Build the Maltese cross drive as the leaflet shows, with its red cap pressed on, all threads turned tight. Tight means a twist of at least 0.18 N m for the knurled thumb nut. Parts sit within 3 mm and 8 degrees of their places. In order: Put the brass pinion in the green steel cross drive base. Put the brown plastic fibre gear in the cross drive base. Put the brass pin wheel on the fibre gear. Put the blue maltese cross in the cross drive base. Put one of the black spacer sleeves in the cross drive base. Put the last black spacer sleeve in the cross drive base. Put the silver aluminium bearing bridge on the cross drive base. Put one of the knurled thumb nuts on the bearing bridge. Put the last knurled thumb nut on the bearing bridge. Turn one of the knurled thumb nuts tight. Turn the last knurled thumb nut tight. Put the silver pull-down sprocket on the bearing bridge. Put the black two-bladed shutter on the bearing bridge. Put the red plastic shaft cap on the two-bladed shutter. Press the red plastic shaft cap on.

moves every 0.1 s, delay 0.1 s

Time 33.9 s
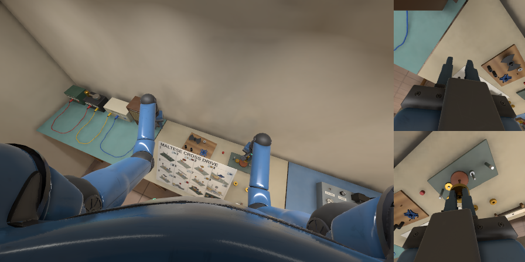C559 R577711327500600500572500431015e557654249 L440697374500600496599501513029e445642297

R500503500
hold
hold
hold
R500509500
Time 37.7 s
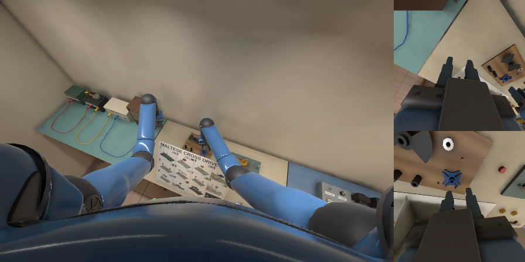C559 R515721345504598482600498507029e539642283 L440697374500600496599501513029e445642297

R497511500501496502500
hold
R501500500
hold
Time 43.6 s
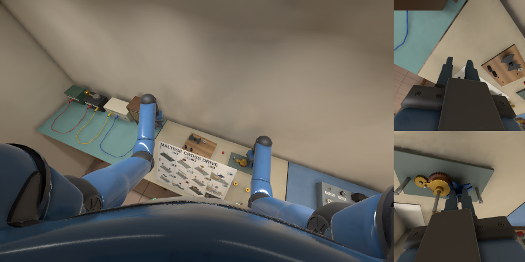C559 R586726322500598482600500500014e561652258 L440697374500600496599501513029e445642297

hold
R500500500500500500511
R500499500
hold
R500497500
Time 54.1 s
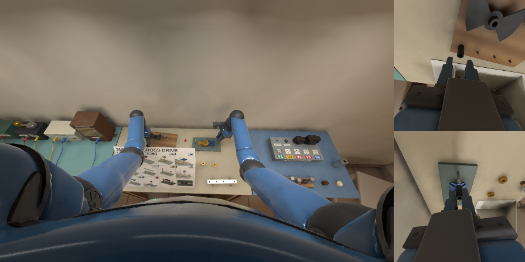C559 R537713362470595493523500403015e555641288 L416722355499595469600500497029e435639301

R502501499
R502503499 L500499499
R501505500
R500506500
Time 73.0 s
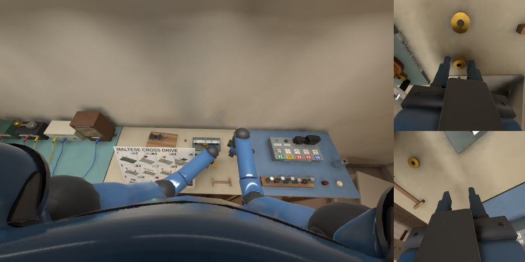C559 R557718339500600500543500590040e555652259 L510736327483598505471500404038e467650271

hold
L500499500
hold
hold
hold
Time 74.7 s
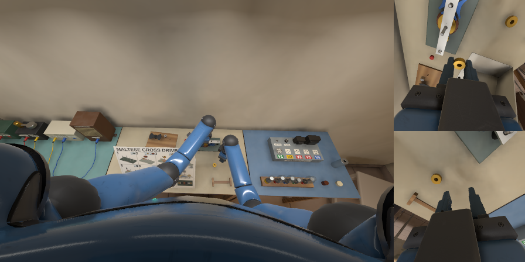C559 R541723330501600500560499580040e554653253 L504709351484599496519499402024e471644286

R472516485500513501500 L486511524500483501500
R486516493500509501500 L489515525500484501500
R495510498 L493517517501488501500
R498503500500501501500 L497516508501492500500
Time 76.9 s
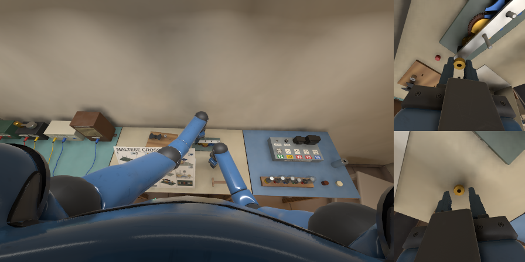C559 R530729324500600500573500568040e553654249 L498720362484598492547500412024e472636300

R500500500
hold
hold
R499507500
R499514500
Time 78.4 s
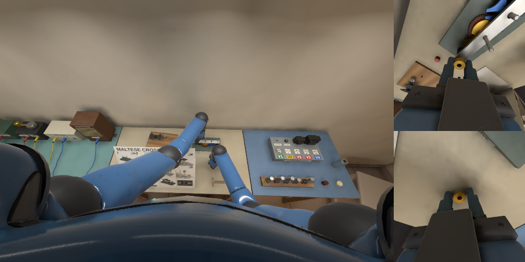C559 R530736324500600500573500568027e552654251 L498721362484598492547500412024e473635301

hold
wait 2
R500489501500502500500
R501477505500505500500
R504471516500509500500
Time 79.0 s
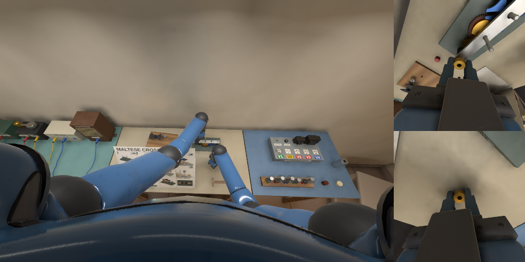C559 R530734324500600500574500568025e552654251 L498721362484598492547500412024e473635301

R508470528500513500500
R509473537500514500500
R509478542500514500500
R508482544500514500500
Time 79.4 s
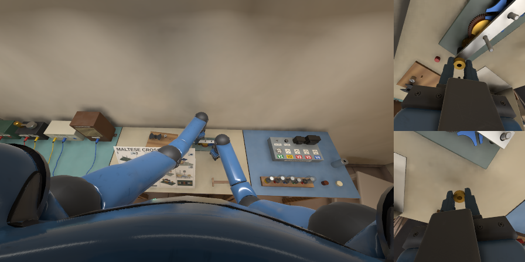C559 R533722335500600500584500554025e551653258 L498721362484598492547500412024e473635301

R507485545500513500500
R507491543500514500500
R505498538500514499500
R503504525500511499500
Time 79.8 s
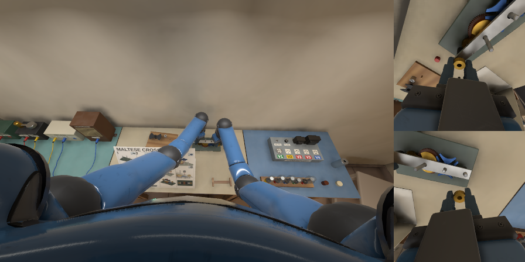C559 R536716355499600500594501534025e549647276 L498721362484598492547500412024e473635301

R501508512500507500500
R501507504
R500502501501501500500
hold
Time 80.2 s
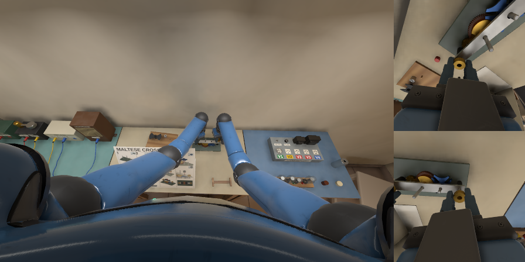C559 R537718362500600499597500523025e548643285 L498721362484598492547500412024e473635301

hold
hold
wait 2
R500501500
R500504500
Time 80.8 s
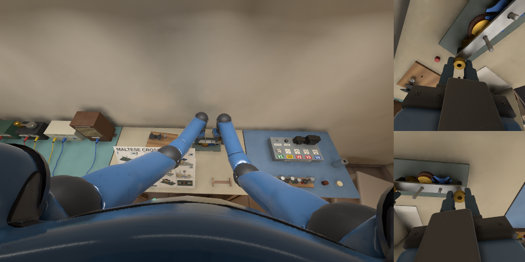C559 R537718362500600500597500523025e548643284 L498721362484598492547500412024e473635301

R500507500
R500507499
R500507500
R500504500
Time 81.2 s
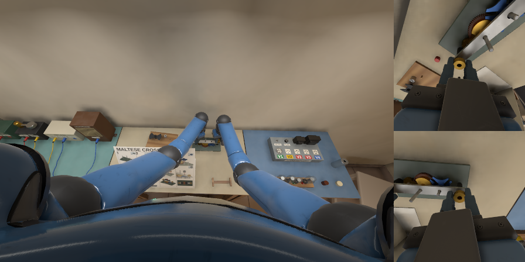C559 R537721362500600500597500523025e548643285 L498721362484598492547500412024e473635301

hold
hold
R499500500500500500511 L500501500500500500510
L500500500
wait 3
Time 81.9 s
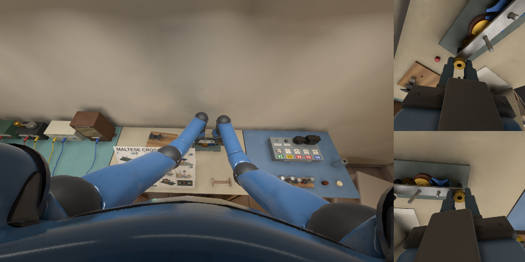C559 R537722362500600500597500523025e548642285 L498721362484598492547500412024e473635301

L500500500
R501501500 L500501500501500497500
R501502500500498500500 L501501500503500495500
R501502500500485500500 L502502500505500492500
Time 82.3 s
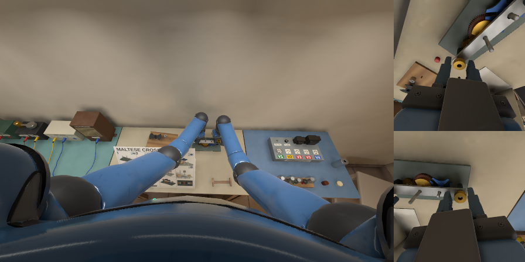C559 R537722362500600500597500523036e548642285 L498722362486599492547500412034e472636300

R500500500500471500500 L502502501505500491500
R500500500500465500500 L501502500504500493500
R500500500500463500493 L501501500503503495500
R500500500500463500500 L501501500501517497500
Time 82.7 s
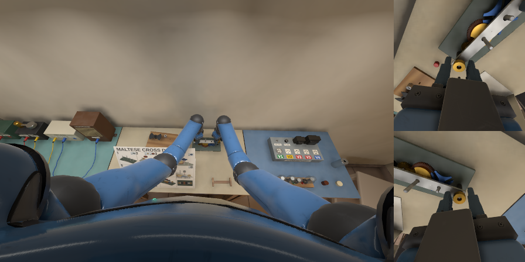C559 R537723362500600500583500556036e548642286 L499723363497600499547500412034e468641294

R500500500500466500500 L500501501500533499500
R500500499500479500500 L500500501500540500500
L500499500500541500493
L500499499500541500500
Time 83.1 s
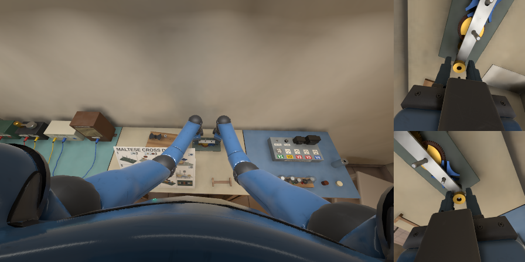C559 R537723362500600500549500587029e548642286 L499723363500600500507500400034e467642293

R499499500 L501500499500538500500
R496499502 L505500498500524500500
R492500504 L508499497
R491500503 L509500498
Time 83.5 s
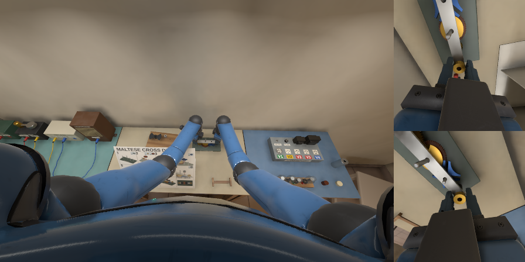C559 R536723362500600500549500587029e548642286 L500723362500600500457500410027e467642293

R494499499 L506500501
R509500492 L492499507
R522500486 L479499513
R520501491 L480499508
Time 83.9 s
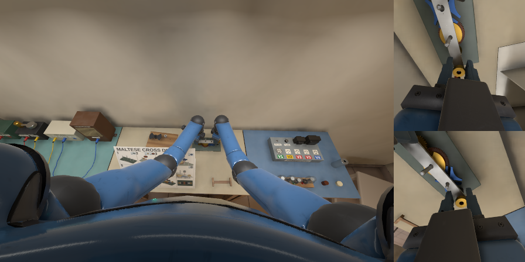C559 R536723362500600501548499587029e548642286 L500723362500600499456499410029e468641294

R508501502 L492499498
R490500511 L510500490
R477499515 L523500486
R481498510 L519501492
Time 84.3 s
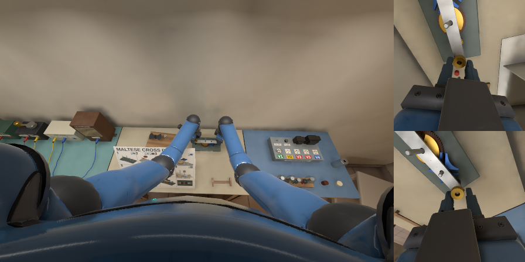C559 R539723361500600499548501587030e549642286 L497723363500600500457500410028e466642293

R492498499 L507501502
R510499489 L490500510
R523500485 L477499513
R520501491 L480498508
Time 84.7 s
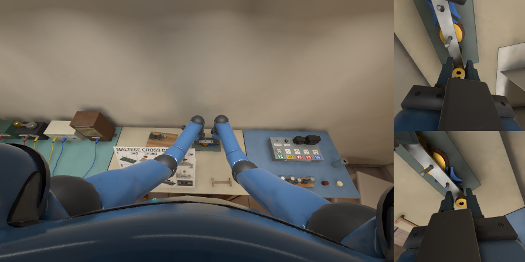C559 R535723362500600500548500587030e548642286 L500723362500600499457499410028e468641294

R508501502 L492498498
R490500512 L510500489
R477499515 L523501487
R481498509 L520501492
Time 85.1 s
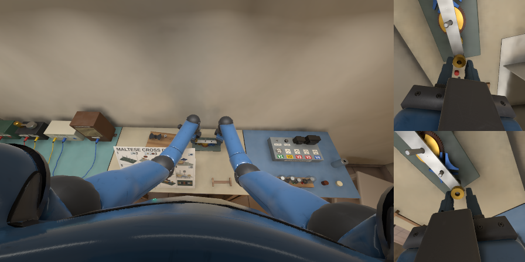C559 R539723361500600499548501587030e549642286 L497723363500600501457501410028e466642292

R492498499 L508501501
R510499489 L490499510
R523499486 L476499513
R520501491 L479498508
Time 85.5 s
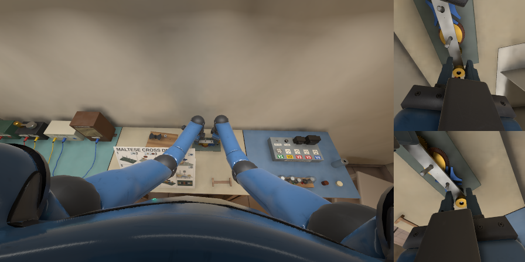C559 R535723362500600500549500587029e548642286 L500723362500600499457499410028e468641293

R508501502 L492498498
R490500512 L510500490
R477499516 L524501486
R480498510 L520501491
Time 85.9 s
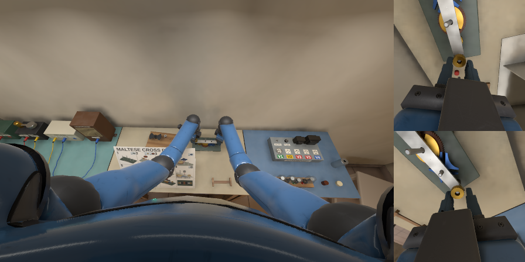C559 R539723361500600499548501587030e549642286 L497723363500600501457501410028e466642293

R492498499 L508501501
R510499489 L490500510
R523500486 L477499513
R520501492 L480499508
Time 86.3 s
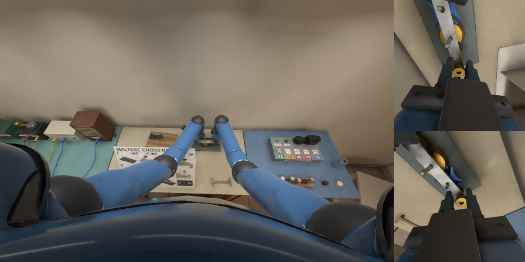C559 R536723362500600500549500587030e548642285 L500723362500600499457499410028e468641293

R507501502 L492499498
R489500512 L510500490
R477499515 L523500486
R480498510 L520500492
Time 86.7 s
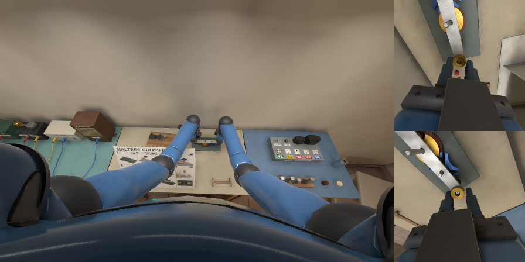C559 R539723361500600499548501587030e549642286 L497723363500600501457501410028e466642293

R492498499 L508501501
R510499489 L490500510
R523500486 L477499513
R520501491 L480498508
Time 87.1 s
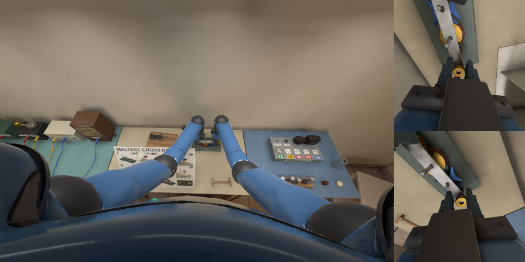C559 R535723362500600501549499587030e548642286 L500723362500600499457499410028e468641294

R508501502 L492498498
R490500512 L510500489
R477499516 L523501486
R482498513 L518501488
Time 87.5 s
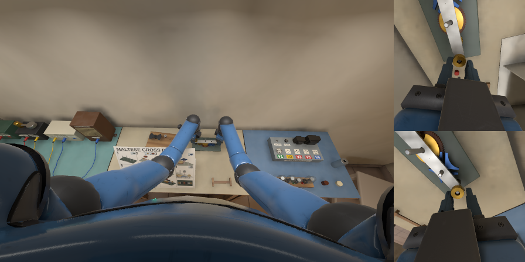C559 R539723361500600499549501587030e549642286 L497723363500600501457501410028e466642292

R493498507 L507501493
R499498504
hold
hold
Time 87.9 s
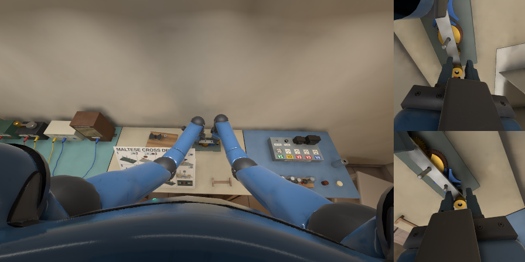C559 R534723364500600499549501587030e547640289 L502723361500600501457501410028e467643291

R499498500 L501501501
R498498496 L501501505
R508499490 L491500510
R522500486 L478499513
